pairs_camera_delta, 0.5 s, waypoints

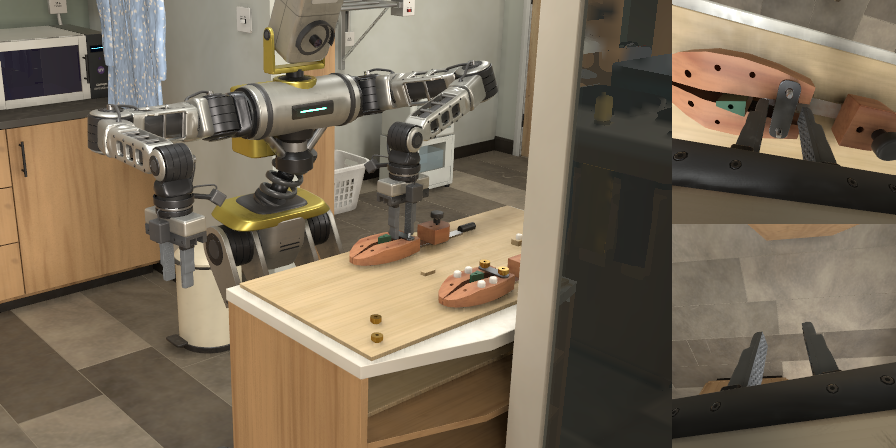R -279 93 1578, -1 94 33, 75 22 -62, 40. L 143 15 1944, -1 94 33, 77 -20 60, 34. Base. Camera 712, 1 -94 -33

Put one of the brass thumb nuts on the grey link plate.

R: position x=+0 y=+0 z=+0 | L: position x=+22 y=-28 z=-30 rotation rx=-0.1 ry=+0.0 rz=+0.0 | base forward=+0 left=+0 turn_left=+0.0
